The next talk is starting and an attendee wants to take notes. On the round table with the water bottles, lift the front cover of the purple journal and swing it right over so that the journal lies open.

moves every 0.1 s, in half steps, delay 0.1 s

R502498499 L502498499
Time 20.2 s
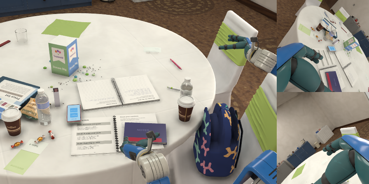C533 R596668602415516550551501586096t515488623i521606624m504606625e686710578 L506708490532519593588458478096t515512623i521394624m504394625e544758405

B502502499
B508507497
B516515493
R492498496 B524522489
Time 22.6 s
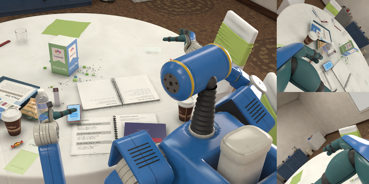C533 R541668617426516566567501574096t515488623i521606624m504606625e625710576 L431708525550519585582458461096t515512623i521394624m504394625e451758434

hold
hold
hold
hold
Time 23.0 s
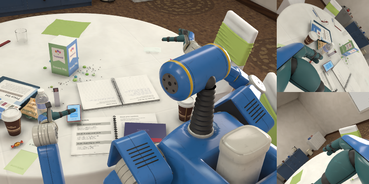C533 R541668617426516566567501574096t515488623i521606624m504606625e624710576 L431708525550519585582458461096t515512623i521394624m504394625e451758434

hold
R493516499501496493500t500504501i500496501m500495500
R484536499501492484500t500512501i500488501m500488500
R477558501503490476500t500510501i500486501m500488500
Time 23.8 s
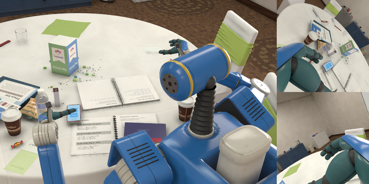C533 R534685617425531559557485581065t515506624i521586626m504587625e629712573 L431708525550519585582458461096t515512623i521394624m504394625e451758434

R477584487504482469500t500511500i500489500m500488500
R479584484504482469500t500510500i500488500m500488500
R481584480506482470500t500509500i500487500m500488500
R482586478506482470500t500510500i500494500m500493500e516508488
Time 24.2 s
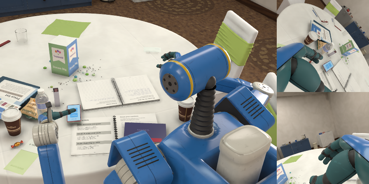C533 R529704614427546551541470586034t515520625i521569626m504570626e633715569 L431708525550519585582458461096t515512623i521394624m504394625e451758434

R483586474506482470500t500510500i500494500m500495500e518504489
R487584472507482471500t500502499i500495499m500498499
R489584468509480473500t501512497i500488497m500493498
R490586464509480473500t500505499i500496499m500498500
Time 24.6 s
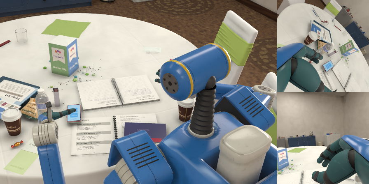C533 R527722609432558544523460588017t515529624i521560625m504564625e636717567 L431708525550519585582458461096t515512623i521394624m504394625e451758434

R492584461510480471500t501513497i500493498m500497499e511514488
R495584458510480471500t499497502i500506502m500501501e509512490
R498582455511480473500m500501501e508514488
R498580452511482473500t499493502e505520488
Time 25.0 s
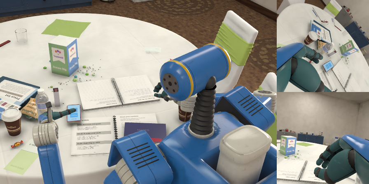C533 R525739601438568540503451587013t515533624i521561625m504563625e638720564 L431708525550519585582458461096t515512623i521394624m504394625e451758434

R499578448513482474500i500502500e504524487
R500576446514480475500
R502576445514480475500
R503574443516480474500
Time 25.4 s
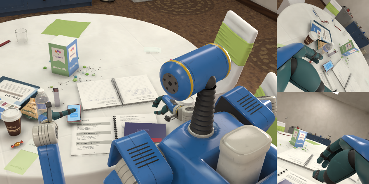C533 R525755591445574539483444581017t515530624i521563625m504563625e639725561 L431708525550519585582458461096t515512623i521394624m504394625e451758434

R504574442517482475500e501530484
R506576440517482475500e498530485
R503576440519482476500
R502572448516484479500
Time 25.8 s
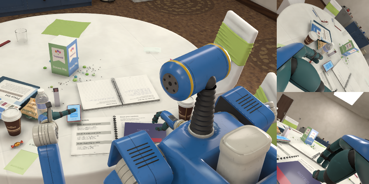C533 R526769581453577542466440572018t515530624i521563625m504563625e639730559 L431708525550519585582458461096t515512623i521394624m504394625e451758434

R498564458512488484500
R497552473507492490500
R496538486
R498520496501498499500
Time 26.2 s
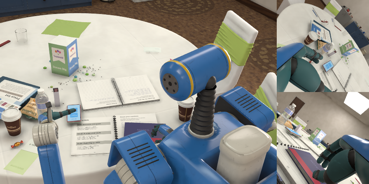C533 R526781574457579544455439565018t515530624i521563625m504563625e638738555 L431708525550519585582458461096t515512623i521394624m504394625e451758434

hold
R501498499
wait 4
R501494499
Re498494509
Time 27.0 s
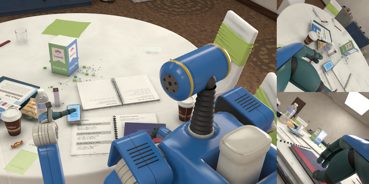C533 R526783574457579544454439564018t515530624i521563625m504563625e637739554 L431708525550519585582458461096t515512623i521394624m504394625e451758434

hold
hold
hold
hold
R502510507
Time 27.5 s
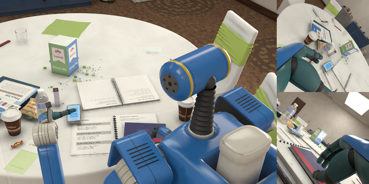C533 R526782574457579544454439564018t515530624i521563625m504563625e637738555 L431708525550519585582458461096t515512623i521394624m504394625e451758434

R504520517
R502528521
R502526521
R501520520
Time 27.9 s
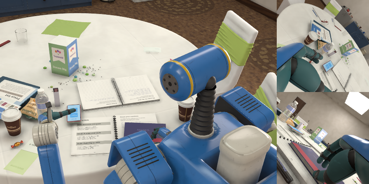C533 R526787577457579544454439565018t515530624i521563625m504563625e637739555 L431708525550519585582458461096t515512623i521394624m504394625e451758434

R502514518
R501508517
R502502515
R501492511
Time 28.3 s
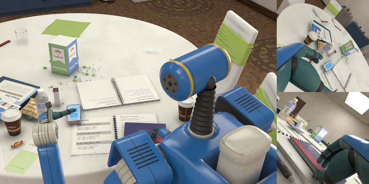C533 R526790581457579544454439564017t515531624i521563625m504563625e637739555 L431708525550519585582458461096t515512623i521394624m504394625e451758434

R502484507
R502474504
R502466507
R502456510e502470518
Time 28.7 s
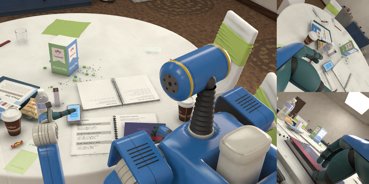C533 R526786582457579544454439565018t515530625i521563625m504563625e637737556 L431708525550519585582458461096t515512623i521394624m504394625e451758434

R501450514t500501500
R501446523
R502448531
R503462524
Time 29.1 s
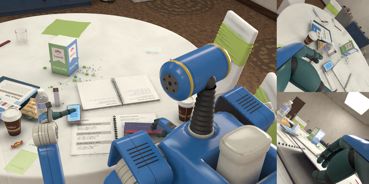C533 R526778586457579545454439564018t515530625i521563625m504563625e638732559 L431708525550519585582458461096t515512623i521394624m504394625e451758434

R500484508
hold
hold
hold
R508478515495502493500
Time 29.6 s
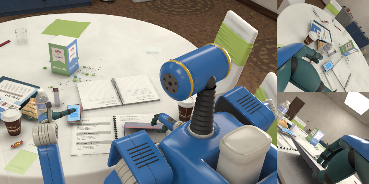C533 R526775588457579544454439565018t515530625i521563625m504563625e638728560 L431708525550519585582458461096t515512623i521394624m504394625e451758434

R511458532489506488500
R510438555484510482500e491422540
R503434568479514481500t500499500i500502500m500502500e479422543
R498436585478516480500e471424544
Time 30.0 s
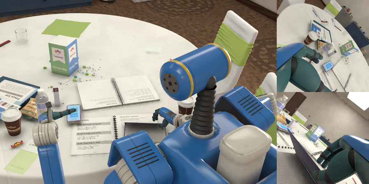C533 R528769594464584541453446570018t515530625i521563625m504563625e638720564 L431708525550519585582458461096t515512623i521394624m504394625e451758434

R499448594476518481500t500496500i500504500m500504500e469438537
R499466599475518483500e462454533
R499488599472518483500t500495500i500504500m500504500e456472530
R499508596472518483500i500503500m500503500
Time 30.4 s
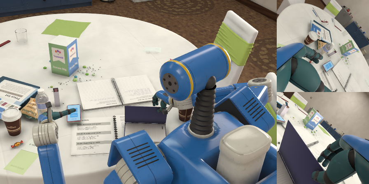C533 R528759611479593530456463582024t515527625i521567625m504567625e632707572 L431708525550519585582458461096t515512623i521394624m504394625e451758434

R500518589472518483500t500496500i500504500m500504500
R498530582472518486500t500496500i500504500m500504500
R498538577474518487500t500495500i500504500m500504500
R499548567475518488500t500496500i500504500m500504500
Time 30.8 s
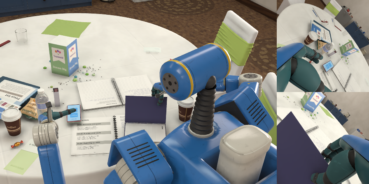C533 R528764631493599511465487593035t515522625i521572625m504572626e619708578 L431708525550519585582458461096t515512623i521394624m504394625e451758434

R500552559477516490500t500496500i500504500m500504500
R501554550478516491500t500496500i500504500m500504500
R502554540483514492500t500495500i500504500m500504500
R501550528484512494500t500495500i500504500m500504500
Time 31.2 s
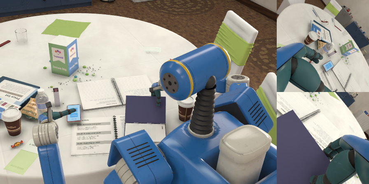C533 R528773641500600497474503596043t515518625i521577625m504576626e610711581 L431708525550519585582458461096t515512623i521394624m504394625e451758434

R501546523487510496500t500495500i500504500m500504500
R499538516491506498500i500503500m500504500
R501532511
R502518504
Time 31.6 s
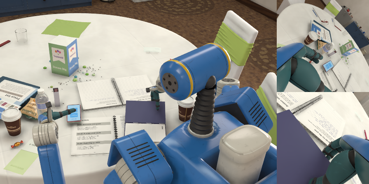C533 R528784645503599487481514597055t515512625i521582625m504582626e600716581 L431708525550519585582458461096t515512623i521394624m504394625e451758434

hold
R501498499
hold
hold
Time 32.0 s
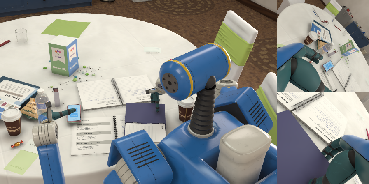C533 R529786646503599487481513597056t515512625i521582625m504583626e600717581 L431708525550519585582458461096t515512623i521394624m504394625e451758434

R500504503t500497500i500503500m500502500
R500510506503500500500t500494500i500505500m500505500
R500510508
R499502510t501495500i500505500m500505500
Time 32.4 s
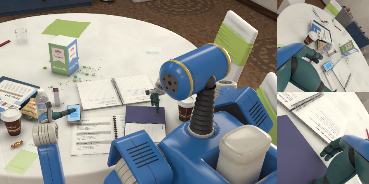C533 R528788647503599488481513597064t515507625i521586625m504587626e599718581 L431708525550519585582458461096t515512623i521394624m504394625e451758434

R500480508501502501500t501496500i500504500m500504500e496486504
R501454499503502503500t500494500i500506500m500506500
R506424481512500505500
R507406460520500507500t500494500i500506500m500506500
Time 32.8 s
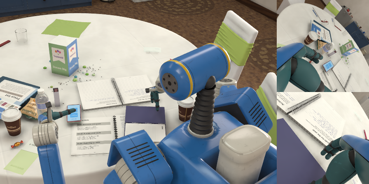C533 R528781648501600491481509598076t515501625i521593626m504593626e602714581 L431708526550519585582458461096t515512623i521394624m504394625e451758434

R513400438527500511500
R514406419532502513500t500494500i500506500m500506500
R517418404535500515500
R516430396536500514500t500494499i500505500m500506500
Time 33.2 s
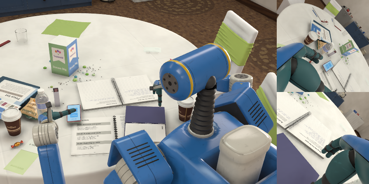C533 R530765637495599509482490598089t515495625i522599626m504598626e615709580 L431708525550519585582458461096t515512623i521394624m504394625e451758434

R519442387536500514500e561482477
R517452383535502515500t500495499i500505499m500506500e547488481
R517462386530502514500e533500484
R516472393527500511500
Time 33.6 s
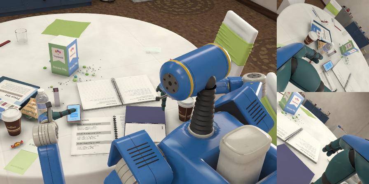C533 R533753614484592535485463592096t515488623i522605625m504606626e629705574 L431708525550519585582458461096t515512623i521394624m504394625e451758434

R513482412522500509500
R510488436516502506500
R505494464
R502498486503500500500
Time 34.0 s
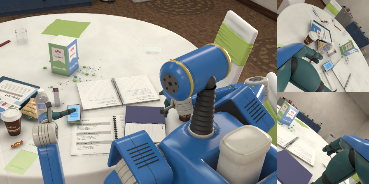C533 R535750601480587545487452587096t515488623i522604625m504606626e630708573 L431708525550519585582458461096t515512623i521394624m504394625e451758434

hold
hold
hold
hold
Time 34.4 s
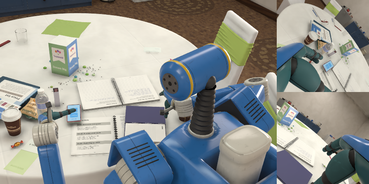C533 R535750601480587546487452586096t515488623i522605625m504606626e630709573 L431708525550519585582458461096t515512623i521394624m504394625e451758434

hold
hold
hold
hold
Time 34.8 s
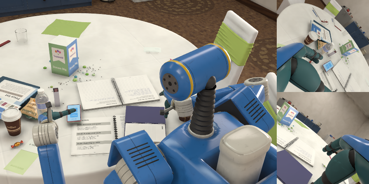C533 R535750601480587545487452586096t515488623i522604625m504606626e630709573 L431708525550519585582458461096t515512623i521394624m504394625e451758434

hold
hold
hold
hold
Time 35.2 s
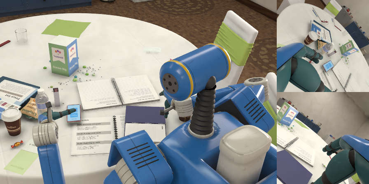C533 R535750601480587545487452586096t515488623i522605625m504606626e630709573 L431708525550519585582458461096t515512623i521394624m504394625e451758434

done
